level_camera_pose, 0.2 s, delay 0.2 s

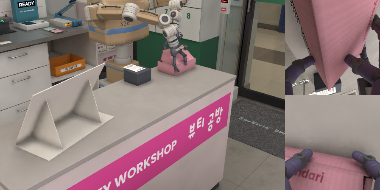R 247 723 2013, 36 93 2, -62 26 -75, 65, tips 0 -42 147, 0 40 146. L 180 659 2097, -14 89 -44, 70 -23 -67, 48, tips 0 28 145, 0 -37 147. Base. Camera 775, 0 41 91, 100 0 0
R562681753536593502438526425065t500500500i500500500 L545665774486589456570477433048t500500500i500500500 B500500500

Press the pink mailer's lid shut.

R562681753536593502439526425065t500500499i500501501 L544670775497584446567462436033t500502501i500508499
